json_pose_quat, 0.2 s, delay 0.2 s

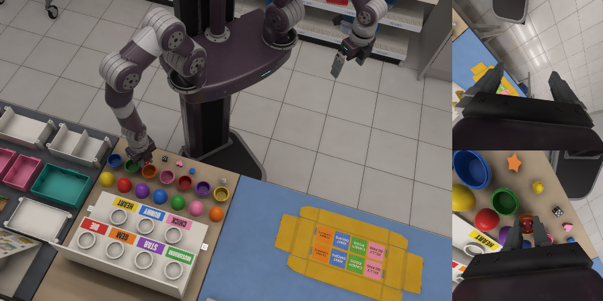R 112 -412 69, 1 2 -100, -19 98 2, 25. L 324 257 424, 0 0 -100, 0 100 0, 94. Base. Camera 850 -556 1405, -41 28 -87, 52 85 3
{"right": {"position": [0.112, -0.412, 0.069], "rotation": [0.006, -0.096, 0.995, 0.009], "gripper": 0.025}, "left": {"position": [0.324, 0.257, 0.424], "rotation": [0.001, 0.000, -1.000, 0.001], "gripper": 0.094}, "base": [0.000, 0.000, 0.000]}

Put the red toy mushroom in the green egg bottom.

{"right": {"position": [0.083, -0.451, 0.070], "rotation": [0.001, -0.126, 0.992, 0.005], "gripper": 0.016}, "left": {"position": [0.324, 0.256, 0.424], "rotation": [0.000, 0.000, -1.000, 0.000]}}
